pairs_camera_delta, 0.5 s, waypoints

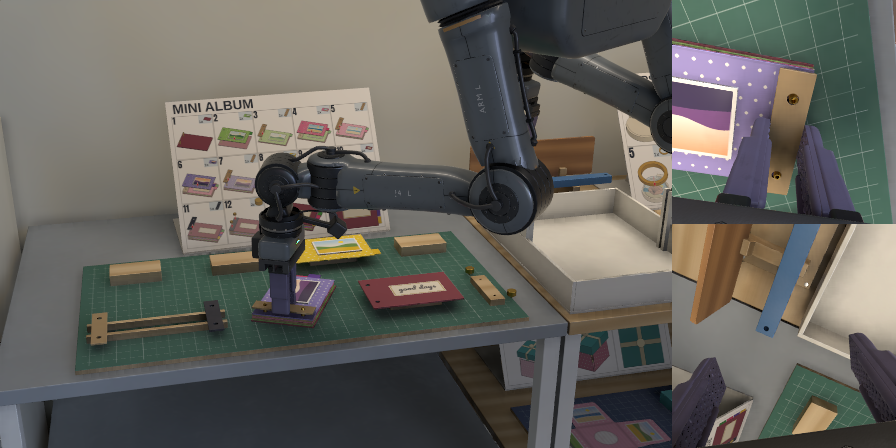R 331 -179 1799, -12 87 48, 70 42 -58, 94. L -84 125 1451, 0 93 37, -24 36 -90, 23. Base. Camera 702, -1 -93 -37

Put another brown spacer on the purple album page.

R: position x=+0 y=+0 z=+0 rotation rx=+0.8 ry=+0.0 rz=+0.2 | L: position x=-1 y=+8 z=+3 rotation rx=+0.4 ry=-0.4 rz=-0.4 grip=-6 | base forward=+0 left=+0 turn_left=+0.0
